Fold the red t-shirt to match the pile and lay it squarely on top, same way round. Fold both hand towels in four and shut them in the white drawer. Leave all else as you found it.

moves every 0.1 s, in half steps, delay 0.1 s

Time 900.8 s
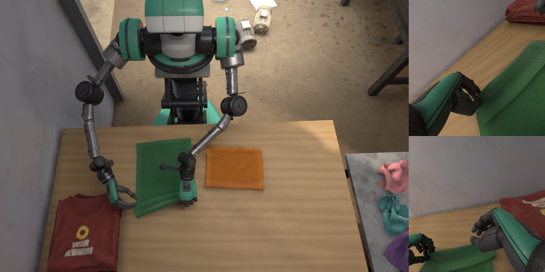C566 R423817310582555481485488402012t515534625i521560625m504560625r487561622l473562609e369784424 L477835317500600491498509600003t516460623i521442625m504443625r487446622l472444610e531789412

R500498496t500494500i500506500m500506500r500506500l500506500 Lt499512501i500494500m500492500r500493499l501492500
R500498496t500496500i500504500m500504500r500504500l500504500 Lt499510501m500495500r500492500l500493500
R500498496t500492500i500508500m500508500r500507500l500508500 Lt499510501i500491500m500492500r500491500l501492500
R496494498t500497500i500503500m500503500r500503500l500503500 L500494500t500505500i500496500m500496500
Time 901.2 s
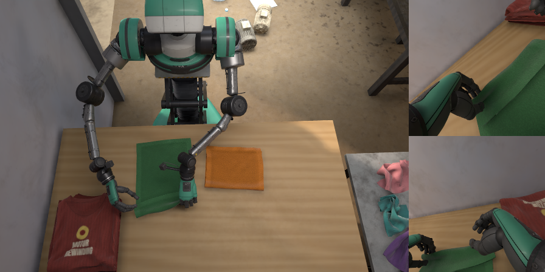C566 R423817309582555481485488402024t514528625i521566625m504567625r487567622l473569609e370784424 L477835317500600491498509600022t515472624i521434625m504435625r487435621l472433610e531789412

R488486500t501493500i500507500m500507500r500507500l500506500 L500486498t500507500i500493500m500493500r500491500l500491500
R480480500t501497500i500503500m500503500r500503500l500503500 L500480498t500503500i500497500m500497500r500496500l500496500
R476476499t500495500i500505500m500504500r500504500l500505500 L500476498t500505500i500495500m500495500r500495500l500495500
R480480500 L500478500
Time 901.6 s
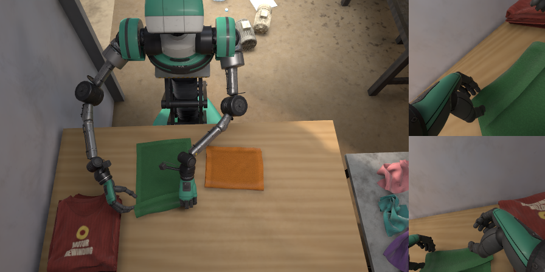C566 R419813309582555481485488402037t515521625i521573625m504573625r487573622l473576609e369782424 L477831316500600491498509600036t515479624i521427625m504427625r487427621l473425610e531788411

R484482502r500502500 L500482498
R492490502 L500490500
R496494500
hold
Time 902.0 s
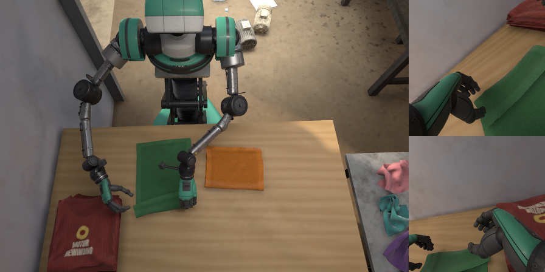C566 R417811309582555481485488402039t515520625i521574625m504574625r487574622l473577609e368781424 L477829316500600491498509600039t515480624i521426625m504426625r487426621l473424610e532787411

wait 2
R500498506500498508500t500499500m500501500r500501500 L500494506502498500500t500501500i500499500m500499500r500499500l500499500
R502498512500498516500t500498500i500502500m500503500r500502500l500502500 L500490512t500503500i500498500m500498500r500498500l500498500
R504494520501496524500t500498500r500502500 L502484520502498502500r500498500
R507494528501496530500t500498500i500502500r500502500l500502500e472452507 L503484526504496502500t500503500i500497500m500497500r500497500l500497500
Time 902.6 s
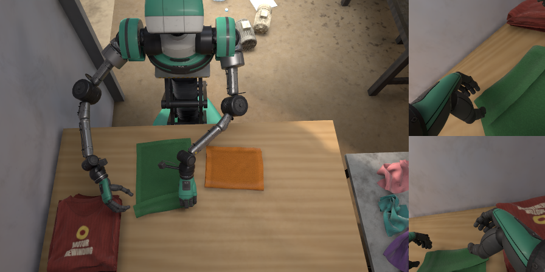C566 R417811310578560482486487402042t515519625i521575625m504576625r487576622l473578609e365778425 L477828317500600492497508600042t515482624i521425625m504425625r487424621l473422610e533788411

R509494532501494534500t500497500i500502500m500502500r500502500l500502500 L503484530504496504500
R509496532501494536500r500502500l500502500 L501488532504496504500t500503500i500497500m500497500r500497500l500497499
R509498534503494536500t500497500i500502500m500502500r500503500l500502500 L503494534504496502500
R511498534503494536500i500502500m500502500l500502500 L503496534504494502500t500503500i500498500m500498500r500498500l500497500e522506506
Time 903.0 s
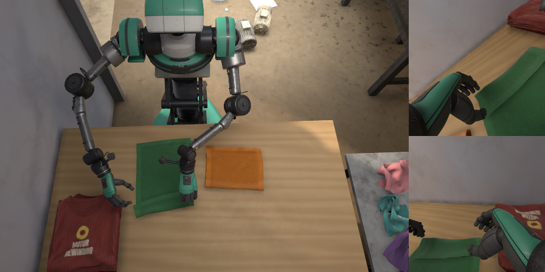C566 R419811316563577485494486401047t515516625i521577625m504578625r487578622l473580609e360769427 L477825324498600494494506600048t515485624i521421625m504421625r487421621l473419609e537789413

R513504536503494534500t500497500i500503500m500503500r500503500l500503500 L503500536504496502500i500498500m500498500r500498500
R515512536505492534500l500502500 L503504538504496504500t500502500i500498500m500498500r500498500l500498500
R517524536507492532500t501497500i500503500m500503500r500502500l500503500 L503506538504498504500t500502500i500498500m500498500r500498500
R517532536507492532500r500502500 L505508536504498504500t500502500i500498500m500498500r500498500l500498500
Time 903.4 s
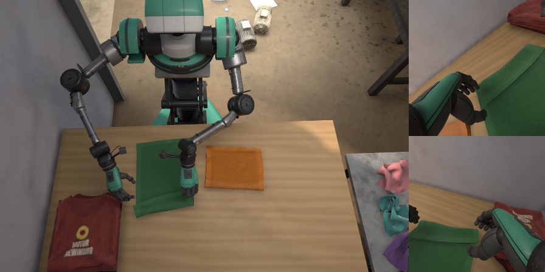C566 R420813323544589490501488401053t514513625i521580625m504581625r487581622l472583609e359765427 L478826331496600496491504600053t515487624i521419625m504419625r487419621l472416609e541792415

R517538536507494530500t500498500i500502500m500502500r500502500l500502500 L505512536504498504500t500502500i500498500m500498500r500498500l500498500
R517540534505494528500t500498500i500502500m500502500r500502500l500502500 L505514534t500502500i500498500m500498500r500498500l500498500
R517544530507494528500t500498500i500502500r500502500 L503514530502498502500i500498500r500498500
R515546528507494528500e516498482 L503514526504496502500
